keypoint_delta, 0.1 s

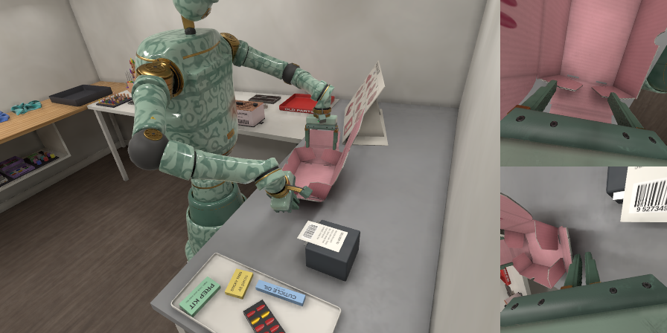R 65 592 713, 36 84 40, -25 50 -83, 8. L 213 581 1047, -5 99 -13, -91 0 41, 96. Base. Camera 671, -7 52 85, 99 13 0

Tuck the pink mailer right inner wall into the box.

R506491524511496500508503485 L497513500498501502506500499 B500500500
